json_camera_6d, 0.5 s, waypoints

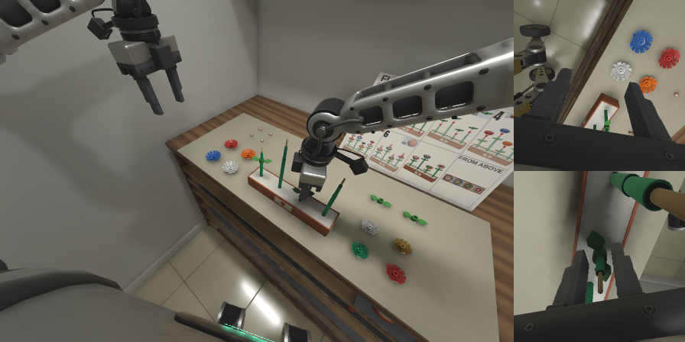R 126 51 457, 0 68 74, -26 71 -65, 26. L -207 -161 401, 0 68 74, 42 -67 61, 58. Base. Camera 468, 0 -68 -74
{"right": {"position": [0.126, 0.051, 0.457], "rotation": [0.966, 0.192, -0.176, -0.260, 0.712, -0.652], "gripper": 0.026}, "left": {"position": [-0.207, -0.161, 0.401], "rotation": [-0.907, -0.307, 0.287, 0.421, -0.670, 0.612], "gripper": 0.058}, "base": [0.000, 0.000, 0.000]}

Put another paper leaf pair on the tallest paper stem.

{"right": {"position": [0.137, -0.002, 0.400], "rotation": [0.961, 0.204, -0.185, -0.275, 0.711, -0.648], "gripper": 0.026}, "left": {"position": [-0.207, -0.161, 0.401], "rotation": [-0.906, -0.308, 0.290, 0.423, -0.669, 0.611], "gripper": 0.058}, "base": [0.000, 0.000, 0.000]}
